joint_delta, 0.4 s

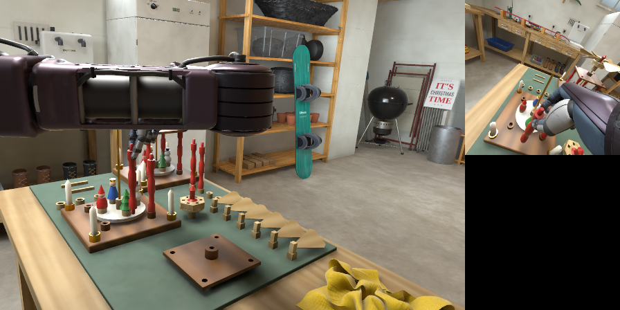R joints 93 68 -92 118 111 -53 0, 410 -136 214, -26 22 -94, 64 77 0, 6, tips 13 26 105, 14 51 106, 6 37 54, -8 34 49, -18 34 44. Torso joints 621. Base. Camera -209 -584 422, 91 32 -26, 34 -94 6

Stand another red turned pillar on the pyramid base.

R493427474545475537516494t501510498i501491497m500500500r500500500l500500500 B500500500
